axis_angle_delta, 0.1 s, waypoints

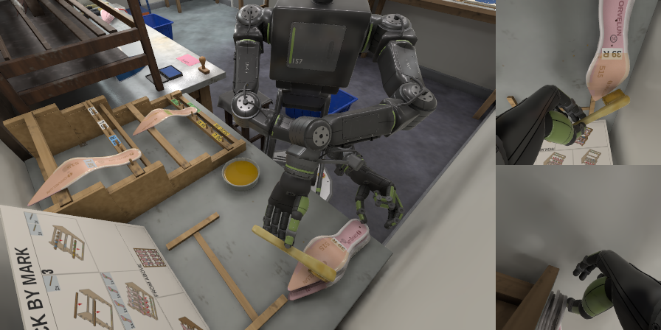R 564 218 841, 96 -1 -27, 4 99 10, 40, tips 14 19 124, 24 74 125, 7 74 125, -10 40 66, -22 39 59. L 709 9 922, 98 -3 -21, 21 14 97, 4, tips 14 -39 123, 21 -56 127, 5 -59 125, -12 -56 120, -28 -65 110. Base. Camera 928 -15 1387, -65 -16 -75, -23 97 -1

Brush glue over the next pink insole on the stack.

right position: 0.1 -0.1 -0.3; rotation: 0.65 0.74 -0.19 0.6; gripper: 4.1; thumb: 1.0 -0.2 0.0; index: 0.0 0.0 0.0; middle: 0.0 0.0 0.0; ring: 0.0 0.0 0.0; little: 0.0 0.0 0.0
left position: -1.3 2.1 0.7; rotation: -0.36 -0.23 0.90 12.9; gripper: 0.0; thumb: 0.1 -1.3 -0.5; index: -0.1 0.9 -0.3; middle: -0.1 0.1 0.1; ring: 0.1 0.3 -0.1; little: 0.0 0.0 0.0
base: 0.0 0.0 0.0
